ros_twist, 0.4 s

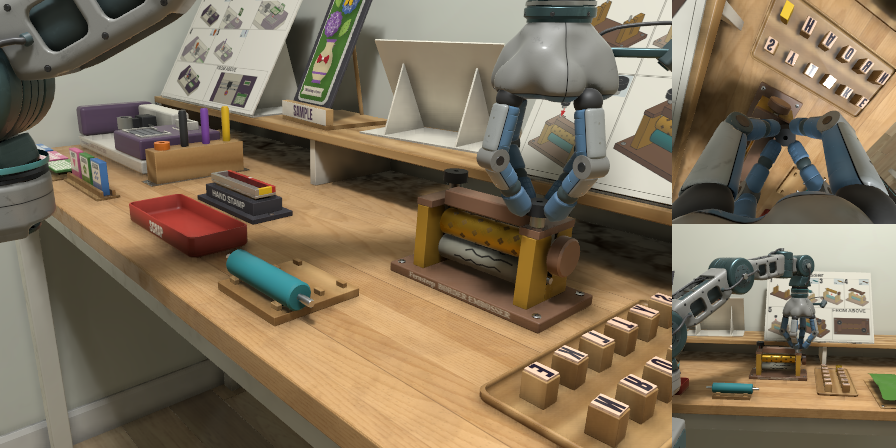R 608 -369 123, 0 -1 -100, -94 35 0, 22, tips 0 -20 156, 23 0 157, 0 21 156, -18 0 155. Base. Camera 87 -639 280, 65 69 -32, 73 -69 1

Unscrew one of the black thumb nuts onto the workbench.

twist: {linear: {x: 0.000, y: -0.001, z: 0.000}, angular: {x: 0.02, y: 0.00, z: 1.53}}
gripper: {position: 0.007}
thumb: {thumb_x: 0.000, thumb_y: 0.003, thumb_z: 0.000}
index: {index_x: -0.005, index_y: 0.000, index_z: -0.003}
middle: {middle_x: 0.000, middle_y: -0.005, middle_z: -0.003}
ring: {ring_x: 0.005, ring_y: 0.000, ring_z: -0.002}
cmd_vel: {linear: {x: 0.000, y: 0.000}, angular: {z: 0.000}}
